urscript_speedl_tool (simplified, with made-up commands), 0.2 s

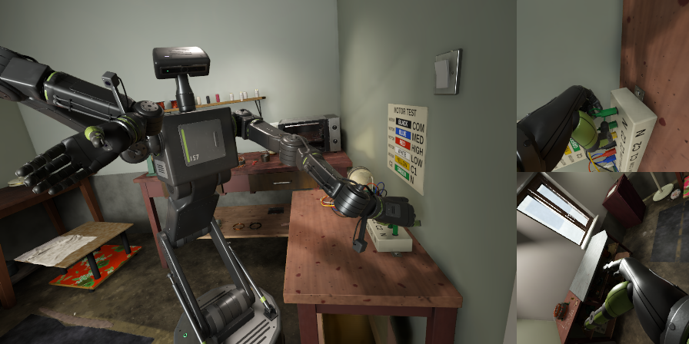R -317 47 385, 24 14 -96, -94 28 -20, 96, tips 15 -12 123, 21 106 124, 4 106 125, -13 107 122, -28 104 102. L 347 384 645, 33 60 73, -91 0 41, 11, tips 17 -29 107, 17 -66 108, 6 -43 75, -10 -40 66, -21 -39 60. Base. Camera 449, -3 27 96, 99 13 0

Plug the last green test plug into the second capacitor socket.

right: speedl(in_tool([-0.001, 0.000, 0.003, 0.00, 0.00, 0.00]), a=5)
right: rq_move(0)
right: set_thumb([0.000, 0.000, 0.000])
right: set_index([0.000, 0.000, 0.000])
right: set_middle([0.000, 0.000, 0.000])
right: set_ring([0.000, 0.000, 0.000])
right: set_little([0.000, 0.000, 0.000])
left: speedl(in_tool([-0.033, -0.007, -0.041, 0.38, -0.02, 0.26]), a=5)
left: rq_move(225)
left: set_thumb([0.000, 0.000, 0.000])
left: set_index([0.000, 0.000, 0.000])
left: set_middle([-0.001, -0.002, -0.006])
left: set_ring([0.000, 0.000, 0.000])
left: set_little([0.000, 0.000, 0.000])
set_base([0.000, -0.001, 0.00])
